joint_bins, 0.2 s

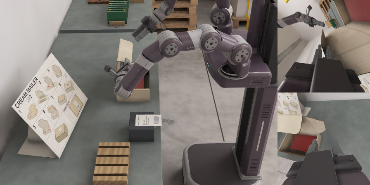R joints 19 6 41 111 -53 -37 22, 502 -225 202, 75 25 -61, 31 -95 -1, 46. L joints 13 62 17 63 -101 -98 -99, 546 81 222, 0 -100 0, 73 0 -69, 16. Torso joints 718. Base. Camera 439 1548 1103, 3 -81 -58, -100 -1 -3

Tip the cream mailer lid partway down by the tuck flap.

128 126 132 126 127 128 129 125 128 138 123 123 129 129 61 33 129 128 128 128
